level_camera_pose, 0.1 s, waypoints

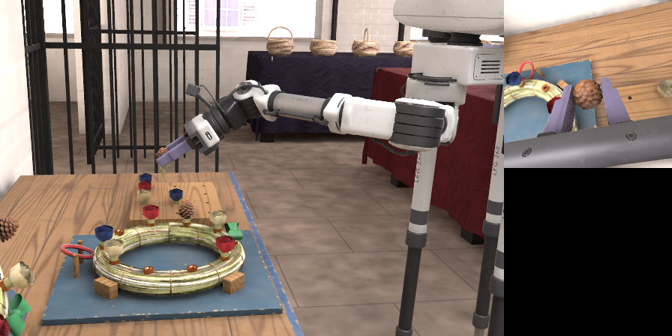R -180 308 1231, -82 55 -17, -21 -1 98, 32. Base. Camera 482, 1 26 97, 100 -2 0
R455577558418555483479499598032 B500500500

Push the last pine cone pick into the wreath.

R455577545418555483479499598030
